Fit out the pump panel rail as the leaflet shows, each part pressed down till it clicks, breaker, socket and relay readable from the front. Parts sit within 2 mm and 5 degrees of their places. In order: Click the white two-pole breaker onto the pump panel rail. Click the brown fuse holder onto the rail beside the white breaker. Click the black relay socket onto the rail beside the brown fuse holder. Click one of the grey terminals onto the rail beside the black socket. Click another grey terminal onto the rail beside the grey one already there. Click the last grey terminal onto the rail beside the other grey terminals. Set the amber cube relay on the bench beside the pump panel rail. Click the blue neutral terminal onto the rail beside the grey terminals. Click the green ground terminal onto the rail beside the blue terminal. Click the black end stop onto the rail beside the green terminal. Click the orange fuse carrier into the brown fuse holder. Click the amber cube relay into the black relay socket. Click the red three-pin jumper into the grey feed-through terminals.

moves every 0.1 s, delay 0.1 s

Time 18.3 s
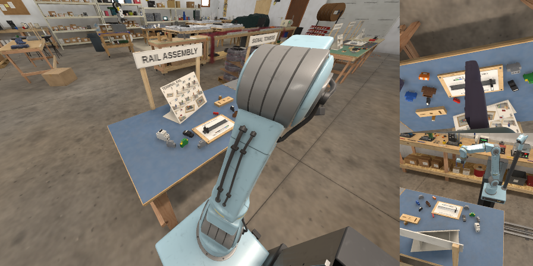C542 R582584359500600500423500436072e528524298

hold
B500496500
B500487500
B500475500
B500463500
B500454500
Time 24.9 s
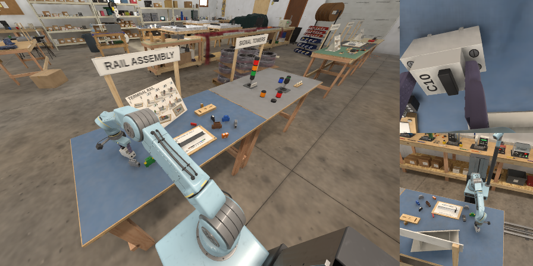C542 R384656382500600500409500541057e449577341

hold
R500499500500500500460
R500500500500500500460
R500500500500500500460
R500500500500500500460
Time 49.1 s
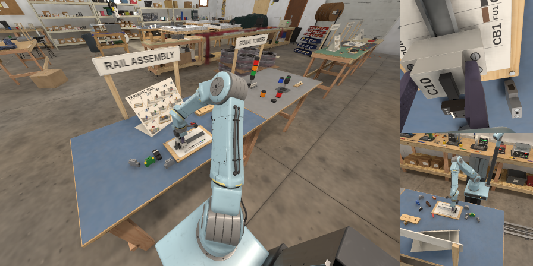C542 R473652394501600501563500423053e522550352

R500499500
R500495499
R500492498499499499500
R501489499
R502488502500503500500
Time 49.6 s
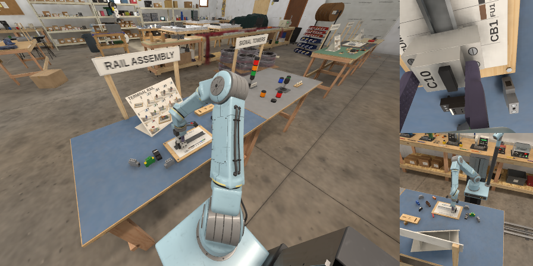C542 R473649393501600500564499423053e522549351

R508489508501510500500
R514493514500516500500
R519498519500523500500
R523501522500527500509
R524502523500529500500
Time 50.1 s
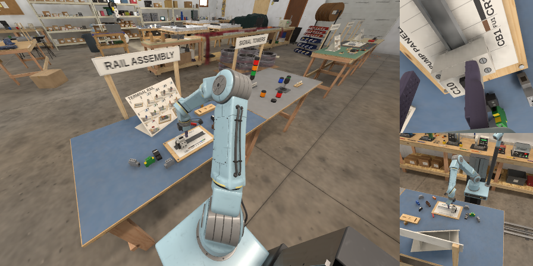C542 R481645402501600500534500406053e524548350

R525502524500530500500
R525501524500530500500
R525502524501529500500
R525502524501529500500e507509508
R524501524500529500500
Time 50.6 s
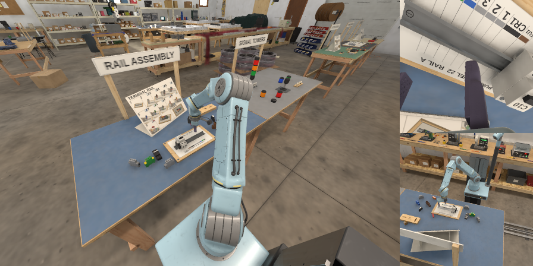C542 R494646414501600500482500402062e526551353

R524501524500529500500
R524502524500530500500
R524502523500530500500
R525502524500530500500
R525501524500529500500
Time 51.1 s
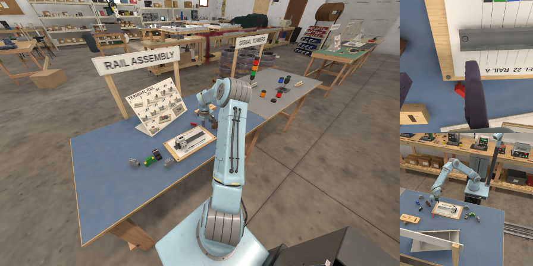C542 R507647427500600500432500427062e528556358

R525502524500529500500
R524502524500529500500
R522502521500526499500
R519503518500522499500
R514504513501516500500
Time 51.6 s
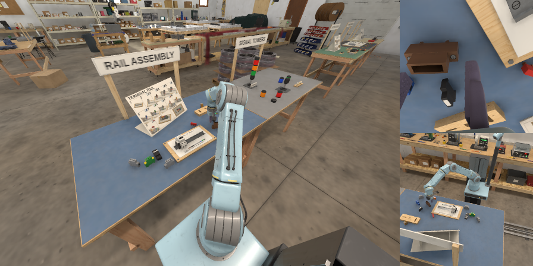C542 R520648439500600500404500472062e528564364

R508508508500509500500
R504508503500504500500
R500506501
hold
hold
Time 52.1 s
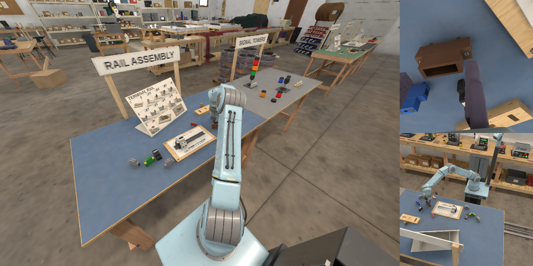C542 R523651443500600500401500485062e529569367

R501502503
R502506506
R502513508
R503518507
R503516504
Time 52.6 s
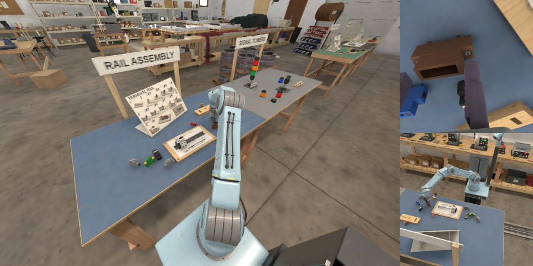C542 R524656445500600500401500484062e529574370

R502511501
R501505500
hold
hold
R500500500500500500460
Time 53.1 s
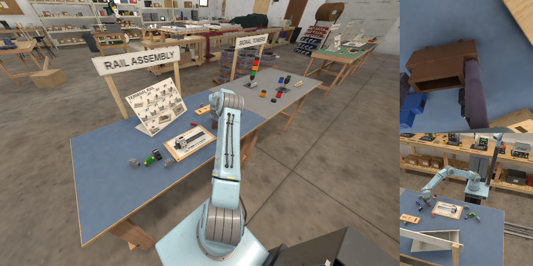C542 R525659446500600500401500485062e529575371

R500500500500500500460
R500500500500500500460
R500500500500500500460
R500500500500500500490
R500500500500500500490
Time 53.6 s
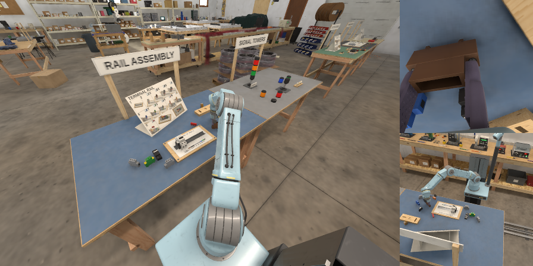C542 R525659446500600500401500485049e529575371

R500500500500500500490
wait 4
R500494500
R499486499e502494496
R494478496500503500500e499487492
R486475490500508500500e492479489
R472481481500516500500e484473485
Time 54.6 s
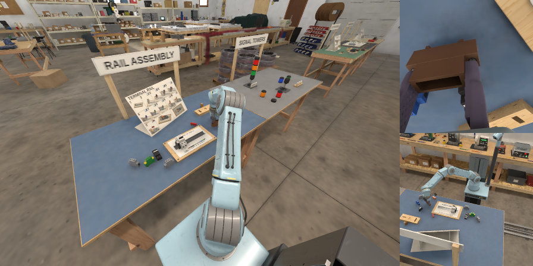C542 R522651444500600500400500490049e528570368

R461492473500522500500e477473484
R453498468500526499500e471473482
R449498465500529499500
R448497464500530500500
R449498464500530500500
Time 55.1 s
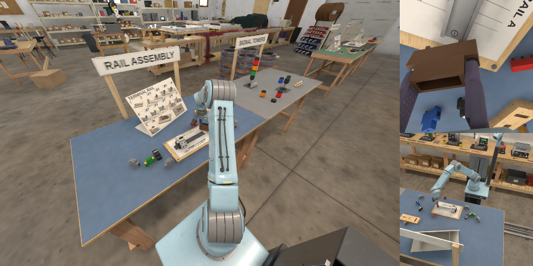C542 R496648426501600501408500539049e512555357

R453498467500528500500
R456498470500525500500
R464499475499521500500
R473501481499516500500
R483505489500509500500
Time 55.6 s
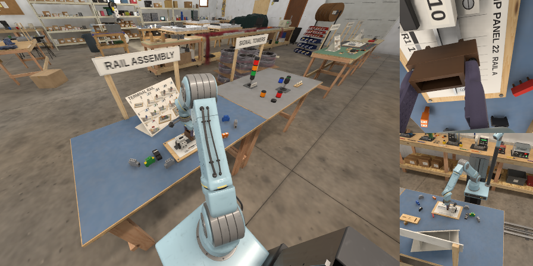C542 R475648411501600501434500575049e497549348

R493509495500504500500
R498508498
hold
hold
hold
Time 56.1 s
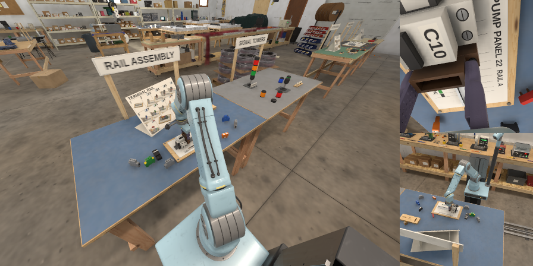C542 R473650409501600501436500577049e495549348

R498501499
R496503497500500501500
R496504496
R497505496
R498506498
R500506500
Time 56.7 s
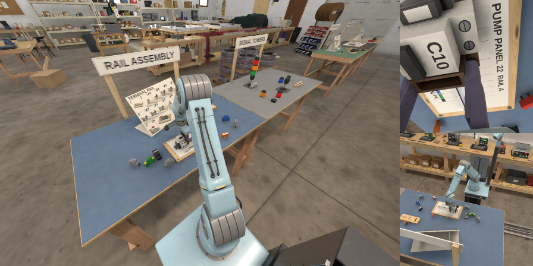C542 R471652408500600501437499577049e494550348

R500506500e503503504
R500508500
R500510500
R500510500
R500510500
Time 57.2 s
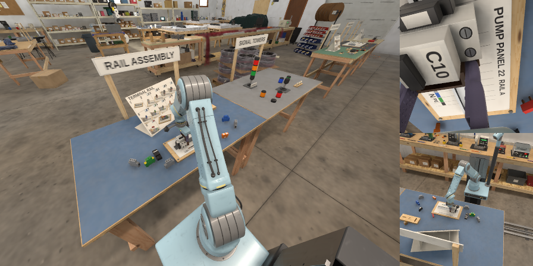C542 R471654408500600500436500577049e495551350

R500506500
R500502500
R500499500
R500498500
hold
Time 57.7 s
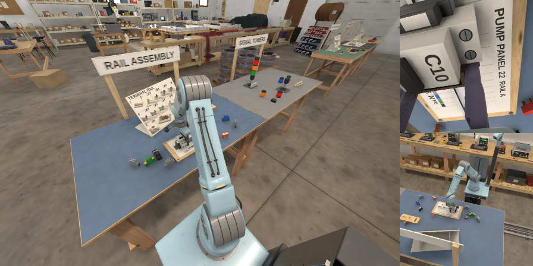C542 R471654408500600500436500577049e495551349

hold
R500500500
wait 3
R500500500500500500514
R500500500500500500509
hold
hold
R500499500
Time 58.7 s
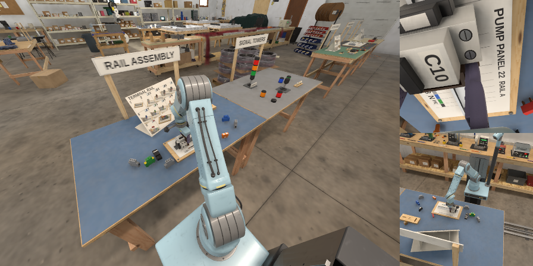C542 R471654408500600500436500577063e495551350

R499496501
R499491501
R500488501
R498484499
R492475495
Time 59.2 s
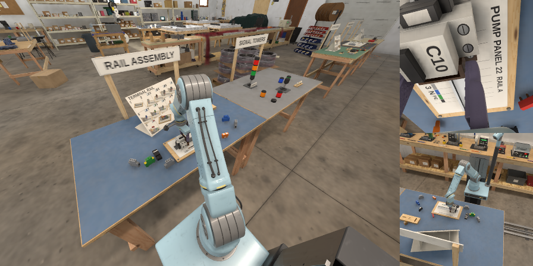C542 R471650408500600500437500577058e495549347

R481474489500501500490
R465488479
R453504472
R449510469
R449511469500501500500
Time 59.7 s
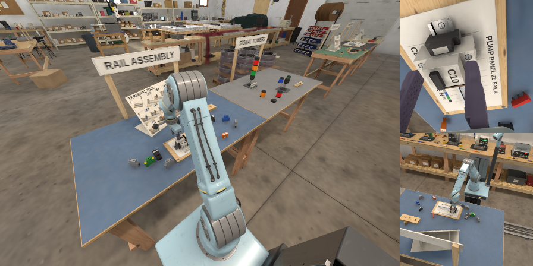C542 R454644397500600500437500578048e486546339

R449512469
R453514471499501500500e475509494
R463518477
R475520485
R487518493
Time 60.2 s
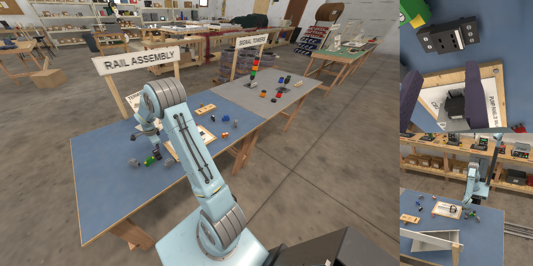C542 R431651383500600500439500579048e474549336

R497512498
R501506500
hold
hold
R504504503
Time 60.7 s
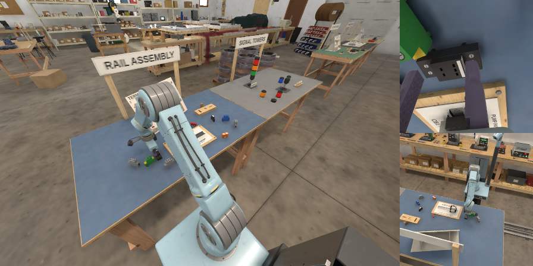C542 R428657381500600500438500579048e471552337

R508509504500499500500
R509513503
R507513500500499500500
R504508499
hold
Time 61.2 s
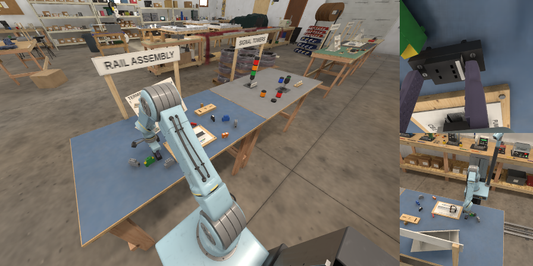C542 R431662382500600500437500578048e471554340

R500500500
R499500500500500500460
R499500500500500500460
R500500500500500500460
R500500500500500500461
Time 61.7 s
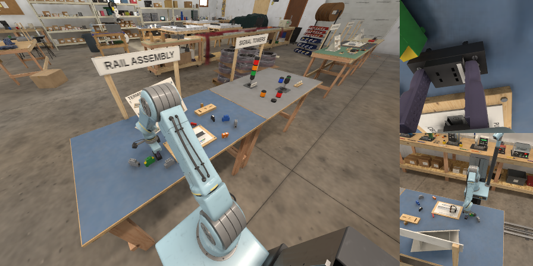C542 R431662382500600500437500578036e471554340

hold
hold
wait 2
R500494500
R501485500
R502473501500497500500
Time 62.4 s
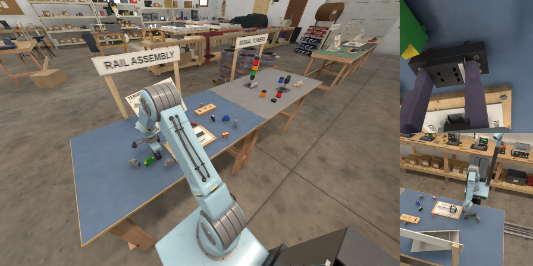C542 R431659382500600500437500578035e472552338

R504465502500492500500
R509462504500483500500
R514466505500476500500
R517474507500472500500
R517481507500470500500
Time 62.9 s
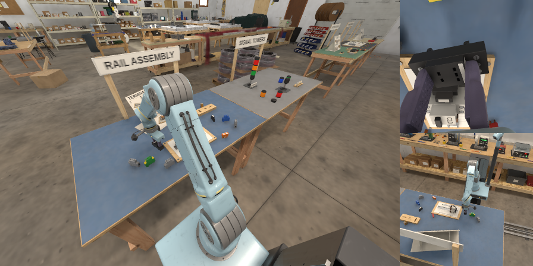C542 R437641385500600500414500551035e482544335

R517487507500469500500
R517489507500469500500e520495505
R517491507500470500500e520497506
R517494507500470500500
R517495507500469500500
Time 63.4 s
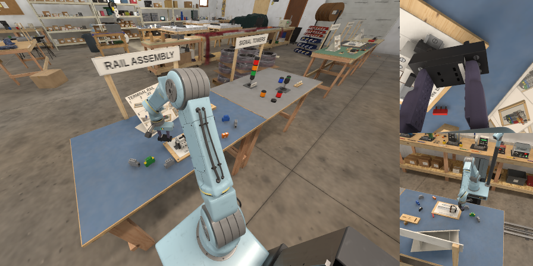C542 R447635389500600500400500495035e493541337

R518496507500469500500
R518496507500470500500
R517496507500470500500
R517496507500469500500
R517496507501469500500
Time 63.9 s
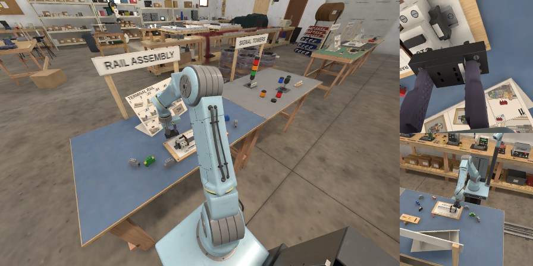C542 R456633393500600500420500440035e502541339

R518496507501469500500
R518496507500469500500
R517497508500469500500
R517498508500469500500
R517499507500470500500
